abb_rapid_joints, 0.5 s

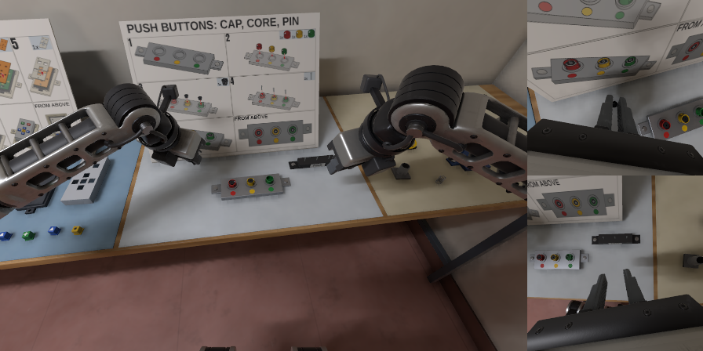R joints 51 46 -54 124 -127 92 44, 434 -150 98, 39 14 -91, 34 -94 0, 30. L joints 49 41 -57 105 -131 78 32, 510 162 40, 41 -15 -90, -35 -94 0, 10. Torso joints 379. Base. Head 0 50. Camera 117 0 445, 64 0 -77, 0 -100 0
T_ROB_R: MoveAbsJ [51.4,45.8,-54.4,124.2,-126.7,91.6,44.1], vmax, fine, tool0;
T_ROB_R: g_MoveTo 29.8;
T_ROB_L: MoveAbsJ [49.4,41.4,-56.7,104.6,-131.3,78.2,31.8], vmax, fine, tool0;
T_ROB_L: g_MoveTo 10.2;
Set_torso [378.7];
Set_base [0.0,0.0,0.0];
Set_head [0.0,50.0];

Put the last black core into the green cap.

T_ROB_L: MoveAbsJ [53.9,28.7,-60.6,107.3,-135.9,88.4,42.3], vmax, fine, tool0;
T_ROB_L: g_MoveTo 7.2;
